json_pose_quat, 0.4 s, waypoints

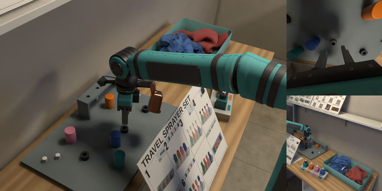R 611 22 90, 0 0 -100, 62 -78 0, 43. Base. Camera 78 595 824, 48 -61 -63, -75 -65 5
{"arm": {"position": [0.611, 0.022, 0.090], "rotation": [0.002, 0.945, 0.329, -0.001], "gripper": 0.043}, "base": [0.000, 0.000, 0.000]}

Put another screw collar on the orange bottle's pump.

{"arm": {"position": [0.613, 0.025, 0.030], "rotation": [0.001, 0.941, 0.339, -0.001]}}
